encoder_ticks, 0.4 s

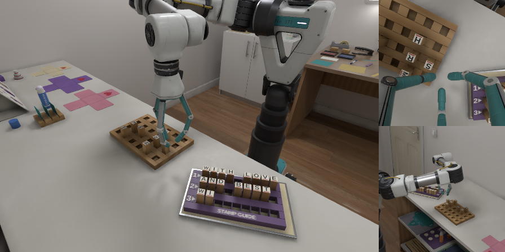R joints 111 39 -106 110 98 -80 -11, 586 -129 92, 1 1 -100, 18 98 1, 27, tips 0 -20 200, 17 9 199, -17 10 200. Torso joints 278. Base. Camera 950 220 477, -66 -51 -56, -61 79 0
3309,2491,842,3302,3163,1142,1928,27,0,-20,200,17,9,199,-17,10,200,278,0,0,2048

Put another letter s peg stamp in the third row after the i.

3295,2544,834,3331,3145,1142,1849,26,0,-19,200,17,10,199,-17,10,200,278,0,0,2048
